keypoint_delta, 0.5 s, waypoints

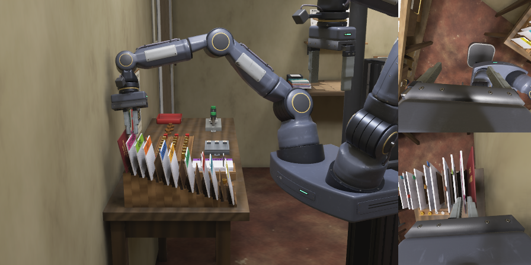R -220 397 1553, 9 93 -34, -99 10 2, 13. L 290 175 1115, 0 100 0, -37 0 93, 110. Base. Camera 619, 0 25 97, 100 1 0

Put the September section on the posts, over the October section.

R504512496499499499499499499 L500500500 B500500500
